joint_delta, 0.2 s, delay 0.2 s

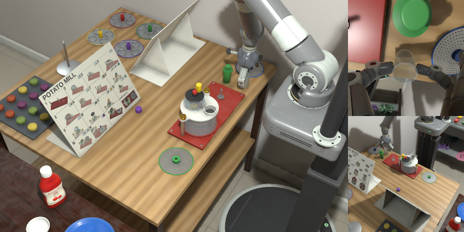R joints 4 50 -36 123 59 32 -22, 407 -266 51, 1 -4 -100, 19 -98 4, 40, tips 0 -35 158, 30 110 168, 0 29 159, -30 111 168. Torso joints 894. Camera -149 1188 1373, 38 -58 -72, -84 -55 0

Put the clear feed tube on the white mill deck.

R489489486504479511513485t500505498i500487507m500492497r500487507
